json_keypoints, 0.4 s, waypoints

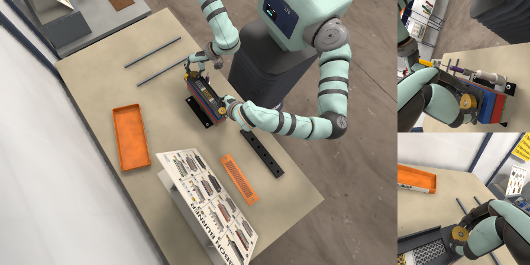R 516 20 153, 24 19 -95, 61 -79 0, 20, tips 14 25 103, 17 57 105, 3 57 104. L 505 215 151, 25 -11 -96, 38 92 -1, 20, tips 13 -24 104, 18 -56 105, 3 -57 104. Base. Camera 782 453 940, -18 -26 -95, -85 52 2
{"right": {"points": [487.3, -2.0, 266.8, 504.3, 36.0, 152.6, 528.5, 4.7, 152.6], "thumb": [13.9, 24.6, 103.5], "index": [17.0, 56.6, 104.6], "middle": [3.2, 56.9, 104.1]}, "left": {"points": [474.5, 228.0, 266.8, 512.2, 233.3, 151.3, 497.0, 196.4, 151.5], "thumb": [12.9, -24.1, 103.6], "index": [17.7, -56.1, 104.8], "middle": [2.8, -57.1, 104.3]}, "base": [0.0, 0.0, 0.000]}

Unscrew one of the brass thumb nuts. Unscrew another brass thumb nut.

{"right": {"points": [494.2, -13.0, 266.9, 507.1, 23.6, 152.8, 525.3, 10.3, 152.8], "thumb": [20.9, 70.6, 70.5], "index": [16.0, 21.6, 85.6], "middle": [4.2, 37.9, 96.1]}, "left": {"points": [471.2, 215.8, 267.0, 505.2, 224.5, 151.6, 502.3, 199.8, 151.6], "thumb": [19.8, -64.8, 77.7], "index": [16.3, -27.2, 90.5], "middle": [3.8, -43.1, 98.3]}, "base": [0.0, -0.2, 0.000]}
